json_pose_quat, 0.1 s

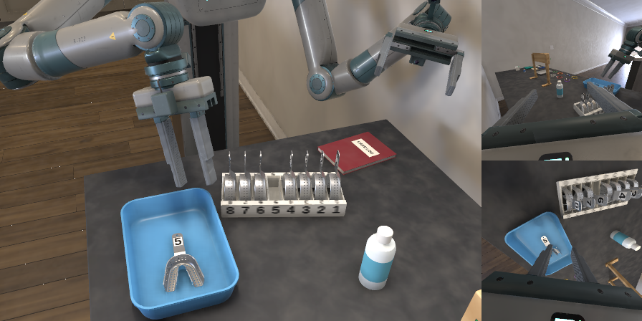R 684 -335 140, 40 3 -92, 64 70 30, 48. L 695 132 229, 63 -76 -12, -76 -65 12, 128. Camera 1252 -527 633, -71 35 -61, 45 89 -1
{"right": {"position": [0.684, -0.335, 0.140], "rotation": [0.183, 0.374, 0.904, 0.092], "gripper": 0.048}, "left": {"position": [0.695, 0.132, 0.229], "rotation": [0.316, 0.695, -0.278, 0.583], "gripper": 0.128}}

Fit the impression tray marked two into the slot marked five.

{"right": {"position": [0.683, -0.309, 0.158], "rotation": [0.131, 0.448, 0.875, 0.131], "gripper": 0.051}, "left": {"rotation": [0.317, 0.694, -0.278, 0.584]}}
